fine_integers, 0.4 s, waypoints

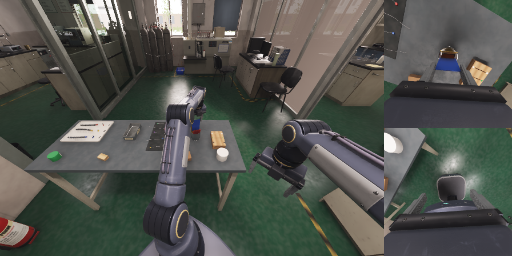R 376 30 290, 0 0 -100, 0 -100 0, 110. L 560 550 174, 4 11 -99, 90 -44 -1, 59. Camera 33 62 722, 53 54 -65, 71 -71 0
37571,2998,29045,31401,23,-29,11000,55988,55014,17367,-26003,-16304,-1427,5894

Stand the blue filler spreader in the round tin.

37599,3002,29054,31410,22,-14,11000,56030,55154,11011,-26138,-16257,-1513,4929
